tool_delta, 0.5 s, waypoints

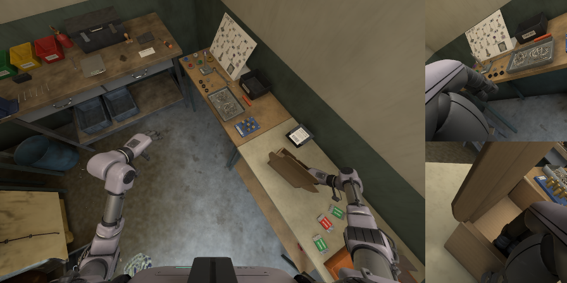R 554 889 96, 0 100 0, -83 0 55, 10, tips 16 34 124, 22 61 125, 5 57 125, -11 54 122, -30 54 109. L -271 623 213, 8 98 19, -41 20 -89, 96, tips 15 12 123, 26 -105 124, 5 -106 125, -16 -106 122, -40 -102 103. Base. Head 0 69. Camera 932, 0 93 36, 100 0 0

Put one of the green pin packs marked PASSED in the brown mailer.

R500500500500500500510t500495500i500504500m500506500r499511500l497510500 L500500500
